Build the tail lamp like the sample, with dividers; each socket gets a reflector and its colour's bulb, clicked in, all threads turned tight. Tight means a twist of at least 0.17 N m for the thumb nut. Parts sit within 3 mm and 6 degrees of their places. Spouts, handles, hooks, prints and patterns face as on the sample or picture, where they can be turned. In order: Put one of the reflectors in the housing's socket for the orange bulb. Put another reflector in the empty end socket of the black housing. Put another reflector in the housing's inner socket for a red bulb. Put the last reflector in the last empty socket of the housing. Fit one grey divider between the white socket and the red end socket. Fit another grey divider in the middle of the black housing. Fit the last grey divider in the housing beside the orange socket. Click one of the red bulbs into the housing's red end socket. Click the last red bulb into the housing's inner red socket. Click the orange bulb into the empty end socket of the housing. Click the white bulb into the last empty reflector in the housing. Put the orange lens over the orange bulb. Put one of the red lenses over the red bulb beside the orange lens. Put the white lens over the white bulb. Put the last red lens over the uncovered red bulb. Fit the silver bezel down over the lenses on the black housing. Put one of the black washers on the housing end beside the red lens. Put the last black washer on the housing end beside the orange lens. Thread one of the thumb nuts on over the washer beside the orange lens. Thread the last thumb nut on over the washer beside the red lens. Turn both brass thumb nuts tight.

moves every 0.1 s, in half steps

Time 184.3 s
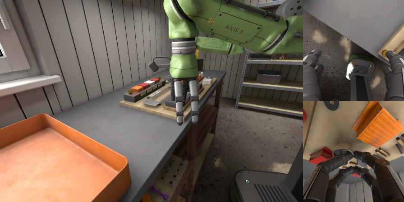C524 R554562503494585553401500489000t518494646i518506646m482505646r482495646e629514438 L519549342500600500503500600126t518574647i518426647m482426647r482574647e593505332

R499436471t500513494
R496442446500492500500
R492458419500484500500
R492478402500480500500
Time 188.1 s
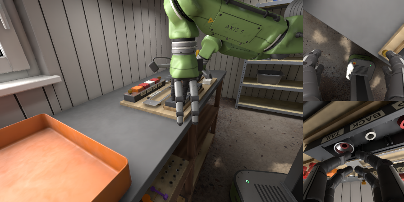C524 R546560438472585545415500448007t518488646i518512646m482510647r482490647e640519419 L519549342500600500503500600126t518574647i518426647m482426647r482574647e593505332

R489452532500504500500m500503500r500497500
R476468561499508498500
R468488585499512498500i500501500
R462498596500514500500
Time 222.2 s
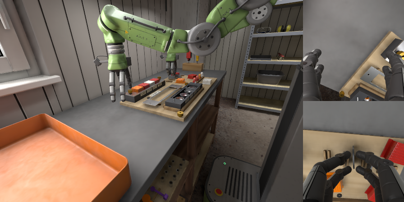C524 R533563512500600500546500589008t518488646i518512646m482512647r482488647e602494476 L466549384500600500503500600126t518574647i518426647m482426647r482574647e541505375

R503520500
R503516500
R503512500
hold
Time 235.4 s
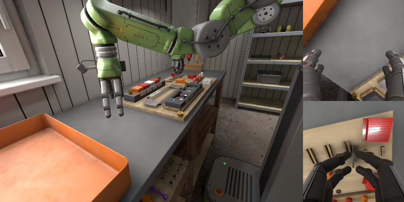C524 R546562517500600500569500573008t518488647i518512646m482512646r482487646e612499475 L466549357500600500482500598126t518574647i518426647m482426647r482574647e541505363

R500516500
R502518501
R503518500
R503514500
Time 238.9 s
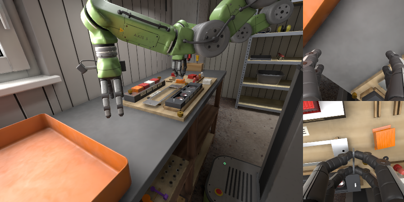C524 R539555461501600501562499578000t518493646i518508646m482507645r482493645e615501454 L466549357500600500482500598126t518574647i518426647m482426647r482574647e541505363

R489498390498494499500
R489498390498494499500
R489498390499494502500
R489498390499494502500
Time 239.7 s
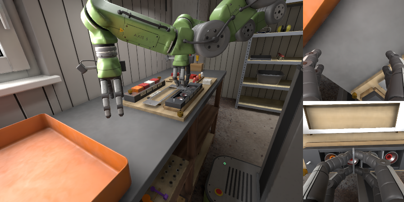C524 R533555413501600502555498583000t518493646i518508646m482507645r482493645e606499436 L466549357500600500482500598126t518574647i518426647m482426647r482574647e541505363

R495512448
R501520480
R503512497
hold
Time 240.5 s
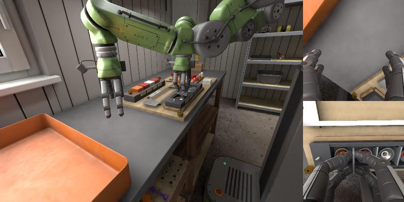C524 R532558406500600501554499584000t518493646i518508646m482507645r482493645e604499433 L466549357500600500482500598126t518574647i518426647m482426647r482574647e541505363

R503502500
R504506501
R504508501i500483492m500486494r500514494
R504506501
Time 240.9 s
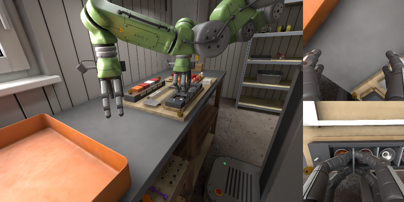C524 R532560406501600501554499584000t518493646i518508646m482507645r482493646e605499433 L466549357500600500482500598126t518574647i518426647m482426647r482574647e541505363

R502504501
R502502501
R504500501
R503500500
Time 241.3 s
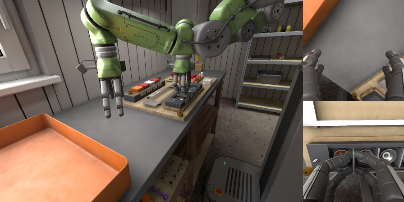C524 R532561406500600501554499584000t518493646i518508646m482507646r482493646e605500433 L466549357500600500482500598126t518574647i518426647m482426647r482574647e541505363

R501500498
hold
R504500501
R503504503
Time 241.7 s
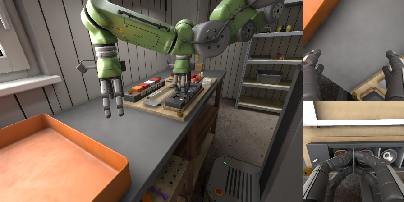C524 R532561406500600501554499584000t518493646i518508646m482507646r482493646e604500433 L466549357500600500482500598126t518574647i518426647m482426647r482574647e541505363

R502506501
R503508500
R503508500
R503506500
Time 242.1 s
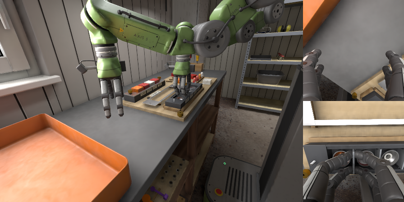C524 R532563406501600501554499584000t518493646i518508646m482507646r482493646e604500433 L466549357500600500482500598126t518574647i518426647m482426647r482574647e541505363

R504506501
R504508501
R502508501
hold
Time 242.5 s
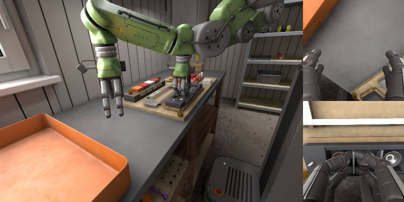C524 R532565406501600501554499584000t518493646i518508646m482508646r482493646e604501433 L466549357500600500482500598126t518574647i518426647m482426647r482574647e541505363

hold
R502502501t500509496i500486494m500488495r500511495
Rt500503499i500495498m500495498r500504498
Rt500499500i500501500m500501500r500499500
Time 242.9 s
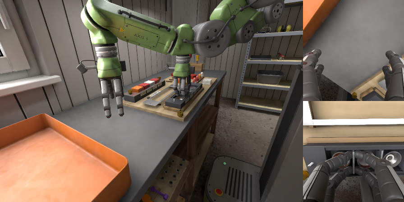C524 R532565406500600501554499584000t518493646i518508646m482508646r482493646e604501433 L466549357500600500482500598126t518574647i518426647m482426647r482574647e541505363

Rt500499500r500499500
R503498503t500498500i500502500m500502500r500499500
R504494501i500502500m500502500r500498500
R503484500t500495500i500505500m500505500r500495500
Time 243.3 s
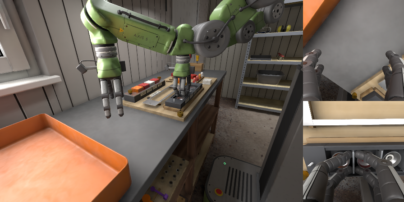C524 R532565406500600501554499584004t518491647i518510646m482510646r482490646e605501433 L466549357500600500482500598126t518574647i518426647m482426647r482574647e541505363

R504472501t500490500i500510500m500510500r500490500
R509454511
R516442527500506497500t500494500
R532456554498518496500t500497500
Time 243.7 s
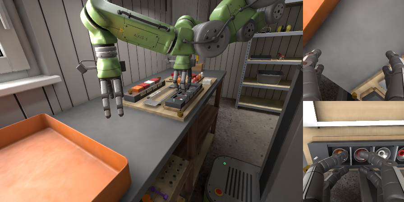C524 R534556409501600501556499583022t518481647i518519646m482519646r482481646e606499435 L466549357500600500482499598126t518574647i518426647m482426647r482574647e541505363

R547480580495530493500
R554494594494534492500r500499500
R555498595494536492500
R555500595494536492500
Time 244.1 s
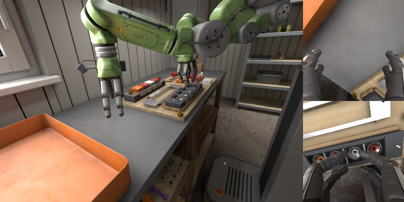C524 R544553427505600495574500568024t518480647i518520646m482520646r482480646e616502444 L466549357500600500482500598126t518574647i518426647m482426647r482574647e541505363

R555500595492536493500
R555502595492538493500
R555502595492538493500
R555500595492536493500
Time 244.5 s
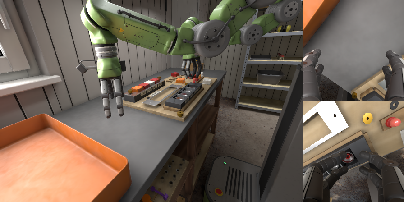C524 R555553447506599487589500545025t518480647i518520646m482520646r482480646e628505452 L466549357500600501482499598126t518574647i518426647m482426647r482574647e541505363

R557502594491536495500
R552504587493532496500
R542508573494528498500
R527514545497518497500
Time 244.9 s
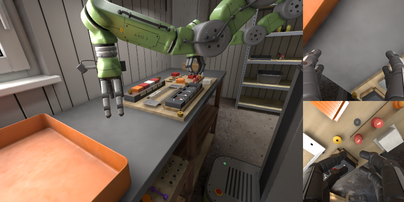C524 R565553466504598479598501522025t518480647i518520646m482520646r482480646e635506455 L466549357500600500482499598126t518574647i518426647m482426647r482574647e541505363

R514520517
R506514505
R503506503
hold
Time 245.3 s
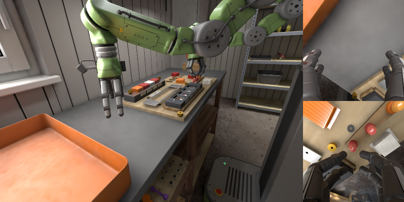C524 R567556468504598479598500519025t518480647i518520646m482520646r482480646e636507455 L466549357500600500482499598126t518574647i518426647m482426647r482574647e541505363

hold
R503506500
R503514500
R503518500
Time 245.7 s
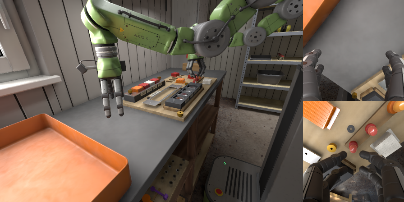C524 R567558468505598479598500519025t518480647i518520646m482520646r482480646e636507455 L466549357500600500482500598126t518574647i518426647m482426647r482574647e541505363

R504520501502500501500
R503518500
R503514500
R502508501
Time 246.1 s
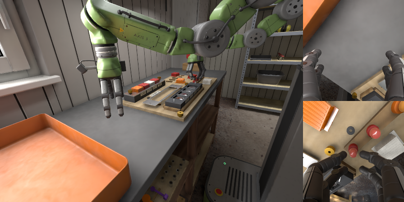C524 R567562468504598480598500519025t518480647i518520646m482520646r482480646e637509455 L466549357500600500482500598126t518574647i518426647m482426647r482574647e541505363

hold
hold
hold
Rt500505500i500495500m500496500r500504500
hold
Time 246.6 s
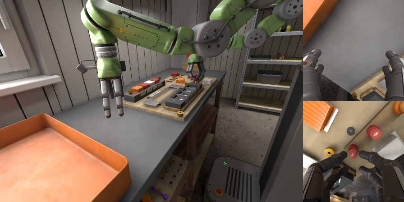C524 R567563468504598480598500519023t518480647i518520646m482519646r482480646e637509455 L466549357500600500482500598126t518574647i518426647m482426647r482574647e541505363

Rt500505500r500504500
Rt500505500i500495500m500496500r500504500
Rt500501500i500499500m500496500r500504500
Rr500504501
Rt500508497i500489496m500493497r500508497
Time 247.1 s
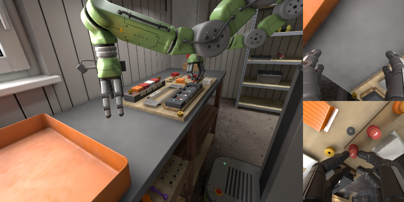C524 R567562468504598480598500519016t518484647i518516647m482513646r482486647e637509455 L466549357500600500482500598126t518574647i518426647m482426647r482574647e541505363

Rt500521490i500472486m500476488r500525487
Rt500530483i500459474m500464476r500536475
Rt500528484i500462476m500472482r500528481
Rt500525487i500464479m500476485r500525485
Rt500524488i500465481m500477487r500523487
Rt500523488i500466481m500478487r500522487
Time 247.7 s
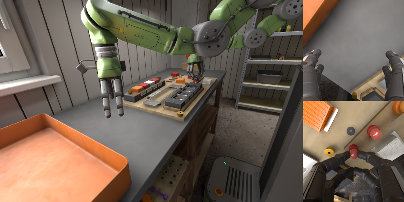C524 R567563468504598480598500519011t518487646i518515646m482505643r482495643e637509455 L466549357500600500482500598126t518574647i518426647m482426647r482574647e541505363

Rt500522489i500467482m500479488r500521487
Ri500468483m500480489r500520488
R504492501t500521490i500469484m500481490r500519489
R503482500t500520490i500470484m500482490
R501466496i500470485r500518490
R499446492i500471485m500482490
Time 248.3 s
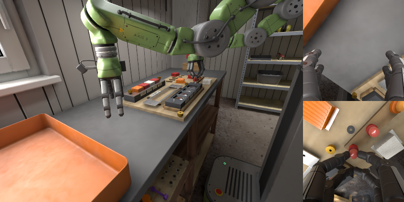C524 R567559467504598480598500519011t518487646i518515646m482505643r482495643e637508455 L466549357500600500482500598126t518574647i518426647m482426647r482574647e541505363

R492442472
R480454443
R471472423t500519491m500483491r500517491
R466488410i500471486
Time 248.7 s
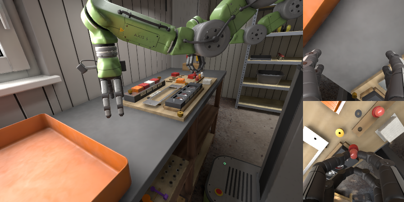C524 R563549456504598480598500519011t518487646i518515646m482505643r482495643e634505454 L466549357500600500482500598126t518574647i518426647m482426647r482574647e541505363

R466500405
R467504406
R471516420
R480536443
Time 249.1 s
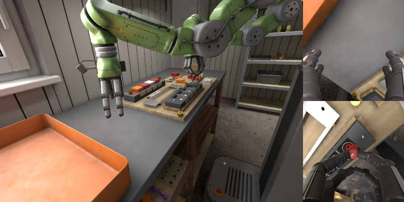C524 R555550437505598481598499519011t518487646i518515646m482505643r482495643e627507450 L466549357500600500482500598126t518574647i518426647m482426647r482574647e541505363

R489542470
R498534490
R503522500
R504510501499500502500
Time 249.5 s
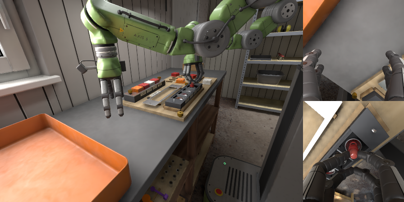C524 R553558432504598480598499519011t518487646i518515646m482505643r482495643e627510449 L466549357500600500482500598126t518574647i518426647m482426647r482574647e541505363

hold
Ri500472486m500484491r500516491
hold
R502502501
R500506503
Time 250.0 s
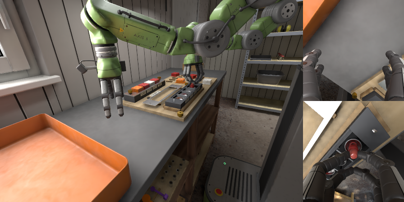C524 R553559432504598480598500519011t518487646i518515646m482505643r482495643e627511449 L466549357500600500482499598126t518574647i518426647m482426647r482574647e541505363

R502508504
R503510503
R503510500
R503510500
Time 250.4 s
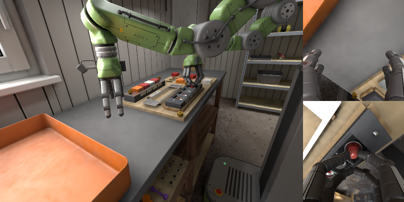C524 R553561433504598480598500519011t518487646i518515646m482505643r482495643e627511449 L466549357500600500482500598126t518574647i518426647m482426647r482574647e541505363

R503510500
R504510501
R506514500
R507518501
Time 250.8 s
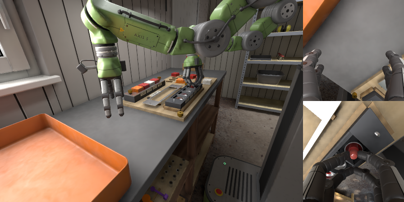C524 R553562433503598480598500519011t518487646i518514646m482505643r482495643e627512449 L466549357500600500482499598126t518574647i518426647m482426647r482574647e541505363

R507520501
R507526501t500520491i500471486m500483491r500518490
R507530501t500520490i500470485m500482490
R510532501t500521490i500469485m500480489r500520489
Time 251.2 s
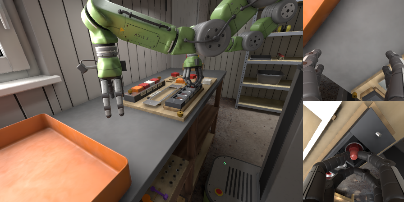C524 R553563433503598480598501519011t518488646i518515645m482505643r482495643e627512449 L466549357500600500482499598126t518574647i518426647m482426647r482574647e541505363

R511536502t501522489i500468484m500479488r500521487
R500500503500500500500t501523488i500464481m500476485r500524485
hold
hold
